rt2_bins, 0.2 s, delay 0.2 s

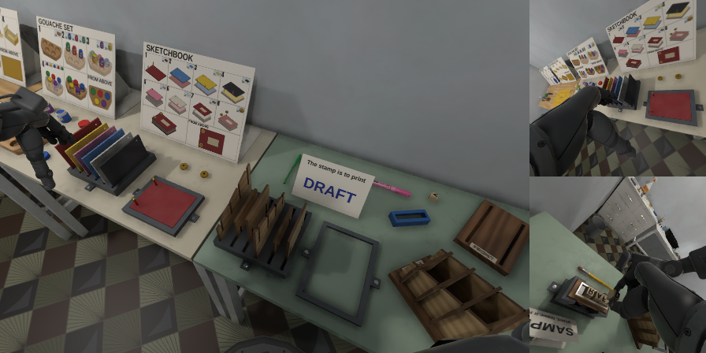R 13 -663 147, 13 14 -98, -73 68 0, 6, tips 15 32 124, 16 62 125, 7 45 63, -10 43 56, -22 42 51. L 484 291 283, 0 0 -100, -100 0 0, 96, tips 15 12 123, 21 -106 124, 4 -106 125, -13 -107 122, -28 -104 102. Base. Camera 70 -18 634, 64 -13 -76, -21 -98 0

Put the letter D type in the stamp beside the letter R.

0 126 127 127 128 127 128 255 128 128 128 128 128 128 128 128 128 128 128 128 128 128 128 128 128 128 128 128 128 0 128 128 128 128 128 128 128 128 128 128 128 128 128 128 128 128 128 128
